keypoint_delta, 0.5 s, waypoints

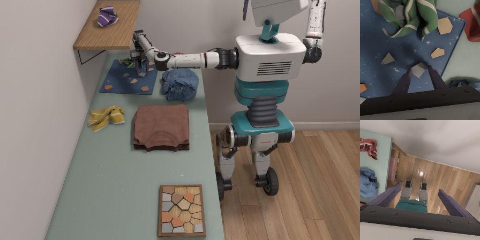R 451 686 1676, 0 100 0, 99 0 11, 128. L -242 1028 1608, -1 100 0, 92 0 39, 54. Base. Camera 1060, 0 67 74, 100 0 0

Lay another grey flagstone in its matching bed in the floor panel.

R500500500 L556466456458500529543500469 B500500500
